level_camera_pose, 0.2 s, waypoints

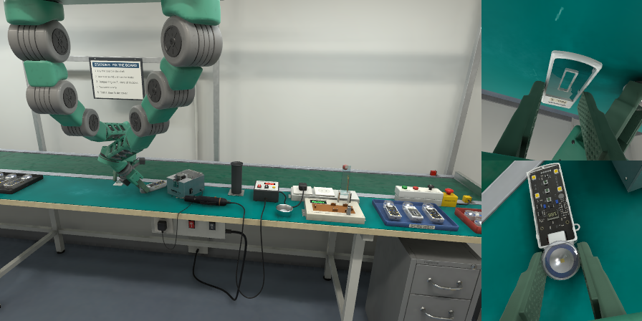R -430 587 1338, 40 80 45, 75 0 -66, 36. L -544 550 1346, 1 84 -54, 100 0 2, 40. Base. Camera 599, 1 31 95, 100 -2 0
R393647584540580545575500434036 L364638586501584446600500502040 B500500500

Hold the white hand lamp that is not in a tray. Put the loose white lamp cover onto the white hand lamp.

R393647584540580545575500434000 L366637588492584447599500485031
